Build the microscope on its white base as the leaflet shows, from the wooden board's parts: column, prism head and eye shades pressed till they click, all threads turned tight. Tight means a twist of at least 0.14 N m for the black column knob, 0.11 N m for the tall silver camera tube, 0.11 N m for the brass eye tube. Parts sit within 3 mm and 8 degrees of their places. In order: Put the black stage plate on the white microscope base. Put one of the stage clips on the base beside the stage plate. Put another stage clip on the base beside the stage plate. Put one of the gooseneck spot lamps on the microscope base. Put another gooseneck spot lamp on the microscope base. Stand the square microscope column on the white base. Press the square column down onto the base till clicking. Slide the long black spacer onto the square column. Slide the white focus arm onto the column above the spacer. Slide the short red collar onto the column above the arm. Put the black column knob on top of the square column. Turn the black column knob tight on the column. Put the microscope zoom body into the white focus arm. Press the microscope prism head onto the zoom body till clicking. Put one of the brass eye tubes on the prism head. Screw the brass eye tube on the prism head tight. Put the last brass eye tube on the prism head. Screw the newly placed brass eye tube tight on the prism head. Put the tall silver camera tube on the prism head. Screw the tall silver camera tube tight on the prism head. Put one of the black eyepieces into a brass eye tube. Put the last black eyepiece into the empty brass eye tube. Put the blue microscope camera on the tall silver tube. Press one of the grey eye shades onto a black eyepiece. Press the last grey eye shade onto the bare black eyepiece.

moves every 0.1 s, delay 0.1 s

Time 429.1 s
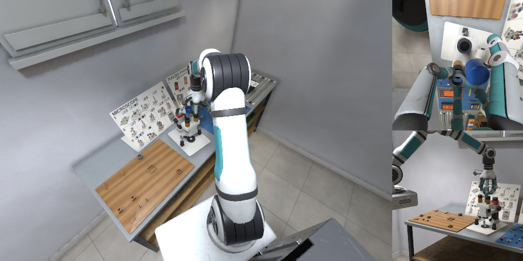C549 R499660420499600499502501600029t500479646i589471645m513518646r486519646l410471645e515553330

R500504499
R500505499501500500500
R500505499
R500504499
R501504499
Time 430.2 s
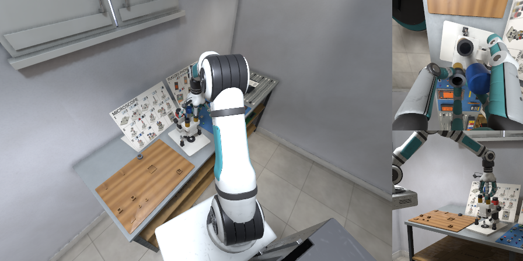C549 R498664420499600500502500600029t500479646i589471645m513518646r486519646l410471645e515554331

R500504499m486476484r515477484
R500505499
R500507499
R500508499
R500510499
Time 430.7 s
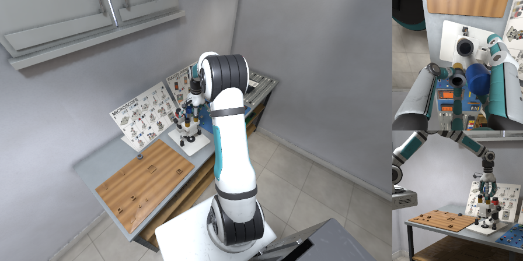C549 R498664421499600501502499600029t500479646i589471645m513518646r486519645l410471645e515554332

R501512499
R501513499m484478484r515479485
R500500500500500500500
hold
hold
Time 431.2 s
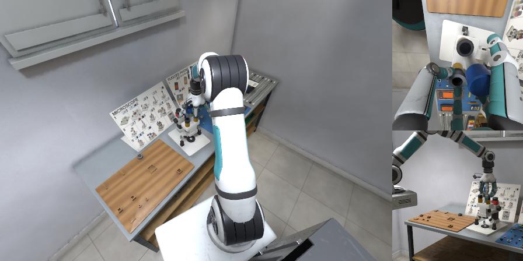C549 R498664421499600501502499600029t500479646i589471645m513518646r487519645l410471645e515554332

R501501499
hold
hold
R499501499499500500500t500526483m486480486r514480487
R498501500t500513494m493490495r507491495
R499502501t500499500m500499500r501500500
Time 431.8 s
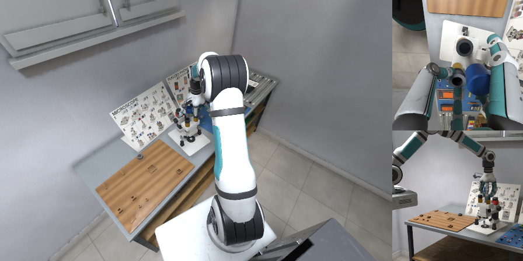C549 R498664421499600500502500600029t500479646i589471645m513518646r486519645l410471645e515555332

Rm501500500r500501500
R500503499t500500499m501501500
R500502498t500501499m501501500r500501500
Rt500500499m501502500r499501500
Rt500495500i504499498m504505500r497504500l496499498
